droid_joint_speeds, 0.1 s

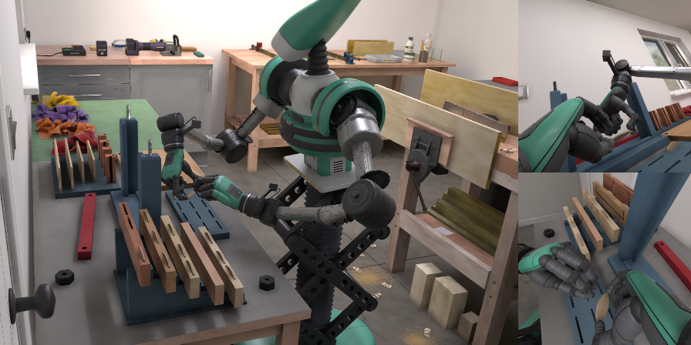R joints 38 13 -29 102 55 -100 12, 421 -1 100, -52 14 -84, 65 70 -29, 31, tips 15 15 110, 15 78 112, 6 44 65, -10 42 57, -22 41 52. L joints 38 63 -84 126 -93 -43 153, 400 33 119, 56 -71 -43, -52 11 -85, 16, tips 15 -31 124, 24 -62 125, 6 -62 125, -10 -40 66, -21 -39 59. Torso joints 241. Base. Camera 794 1398 737, -36 -86 -36, -93 36 6

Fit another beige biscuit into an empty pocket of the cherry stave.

[0.00, 0.00, 0.00, 0.00, 0.00, 0.00, 0.00, 0.83, 0.000, 0.000, 0.000, 0.000, 0.000, 0.000, 0.000, 0.000, 0.000, 0.000, 0.000, 0.000, 0.000, 0.000, 0.000, 0.03, -0.27, 0.02, -0.27, 0.02, 0.04, -0.01, 0.83, 0.000, 0.000, 0.000, 0.000, 0.000, 0.000, 0.000, 0.000, 0.000, 0.000, 0.000, 0.000, 0.000, 0.000, 0.000, 0.000, 0.000, 0.000, 0.00]
